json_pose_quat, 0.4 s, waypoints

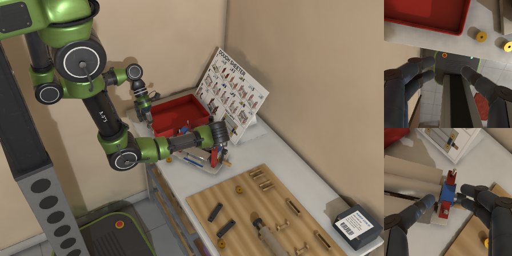R 557 -174 154, 58 27 -77, 63 -74 22, 37, tips 0 -28 145, 12 26 147, -12 26 146. L 379 120 132, 0 0 -100, 1 -100 0, 37, tips 0 28 146, 12 -26 147, -12 -27 147. Base. Camera -94 -996 1223, 39 61 -69, 84 -55 0
{"right": {"position": [0.557, -0.174, 0.154], "rotation": [0.014, -0.869, -0.359, -0.339], "gripper": 0.037, "thumb": [0.000, -0.028, 0.145], "index": [0.012, 0.026, 0.147], "middle": [-0.012, 0.026, 0.146]}, "left": {"position": [0.379, 0.120, 0.132], "rotation": [0.002, -1.000, -0.003, 0.000], "gripper": 0.037, "thumb": [0.000, 0.028, 0.146], "index": [0.012, -0.026, 0.147], "middle": [-0.012, -0.027, 0.147]}, "base": [0.000, 0.000, 0.000]}

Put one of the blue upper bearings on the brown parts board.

{"right": {"position": [0.557, -0.174, 0.126], "rotation": [0.016, -0.868, -0.358, -0.343], "index": [0.012, 0.026, 0.146]}, "left": {"gripper": 0.038, "index": [0.012, -0.027, 0.147], "middle": [-0.012, -0.026, 0.147]}}
